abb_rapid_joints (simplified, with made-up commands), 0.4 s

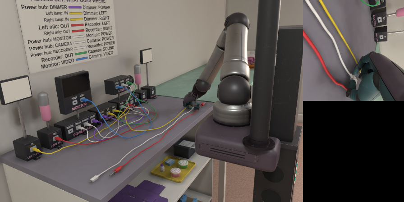R joints 75 51 27 105 6 -18 -84, 415 -445 1, -5 -58 -82, 100 -2 -4, 4, tips 17 32 106, 19 58 108, 6 43 74, -10 41 66, -21 39 60. Torso joints 622. Base. Camera -188 905 519, 53 -80 -30, -84 -54 -5
MoveAbsJ [74.6,51.2,26.8,105.3,6.3,-18.1,-84.1], v10, fine, tool0;
g_MoveTo 3.7;
Set_thumb [17.4,32.2,106.2];
Set_index [18.6,58.5,107.6];
Set_middle [6.2,43.3,73.8];
Set_ring [-9.7,40.5,65.9];
Set_little [-20.9,38.8,59.6];
Set_torso [622.3];
Set_base [0.0,0.0,0.0];

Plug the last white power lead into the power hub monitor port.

MoveAbsJ [74.6,51.4,26.7,105.4,6.2,-18.0,-84.1], v10, fine, tool0;
g_MoveTo 0.0;
Set_thumb [19.3,45.8,99.6];
Set_index [20.6,47.3,100.9];
Set_middle [6.3,43.3,69.0];
Set_ring [-9.7,40.5,61.2];
Set_little [-19.9,38.9,55.6];
Set_base [-0.1,0.0,0.0];
